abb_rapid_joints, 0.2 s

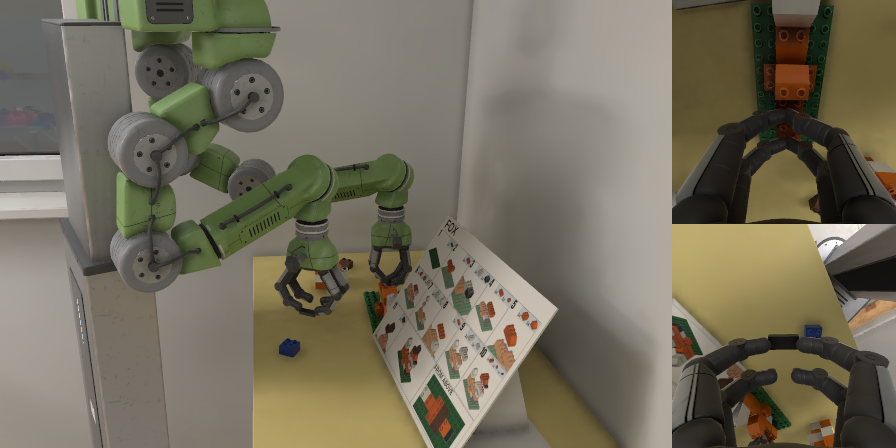R joints 1 -63 45 131 120 148 -9, 208 -200 115, 1 0 -100, -61 80 0, 25, tips 19 -21 131, 18 21 131, -18 15 129, -18 -15 129. L joints -33 5 48 49 45 -126 51, 480 -66 61, 1 -1 -100, -90 44 -1, 0, tips 19 5 146, 18 -4 143, -18 -3 143, -18 6 146. Torso joints 690. Base. Camera -289 -1140 654, 48 82 -33, 87 -50 1
T_ROB_R: MoveAbsJ [1.2,-63.3,45.3,131.0,119.8,148.2,-8.8], vmax, fine, tool0;
T_ROB_R: g_MoveTo 25.1;
T_ROB_R: Set_thumb [18.5,-20.6,131.5];
T_ROB_R: Set_index [18.4,20.6,130.9];
T_ROB_R: Set_middle [-18.4,15.0,129.0];
T_ROB_R: Set_ring [-18.4,-15.3,129.0];
T_ROB_L: MoveAbsJ [-33.3,4.8,47.6,49.4,44.6,-126.0,51.5], vmax, fine, tool0;
T_ROB_L: g_MoveTo 0.0;
T_ROB_L: Set_thumb [18.5,4.5,145.7];
T_ROB_L: Set_index [18.4,-4.4,143.5];
T_ROB_L: Set_middle [-18.4,-2.6,143.3];
T_ROB_L: Set_ring [-18.4,6.4,145.7];
Set_torso [690.0];
Set_base [0.0,0.0,0.0];

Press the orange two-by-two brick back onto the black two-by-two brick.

T_ROB_R: MoveAbsJ [1.2,-63.5,45.8,130.9,119.5,148.6,-9.1], vmax, fine, tool0;
T_ROB_R: g_MoveTo 10.2;
T_ROB_R: Set_thumb [18.5,-16.9,129.7];
T_ROB_R: Set_index [18.4,14.3,128.3];
T_ROB_R: Set_middle [-18.4,15.5,129.8];
T_ROB_R: Set_ring [-18.4,-15.8,129.8];
T_ROB_L: MoveAbsJ [-33.4,4.4,47.6,49.0,44.7,-126.3,51.7], vmax, fine, tool0;
T_ROB_L: Set_thumb [17.9,-24.1,126.5];
T_ROB_L: Set_index [18.4,32.7,116.7];
T_ROB_L: Set_middle [-18.4,31.9,117.6];
T_ROB_L: Set_ring [-18.4,-32.1,116.6];
Set_torso [689.2];
Set_base [-0.2,-0.1,0.0];
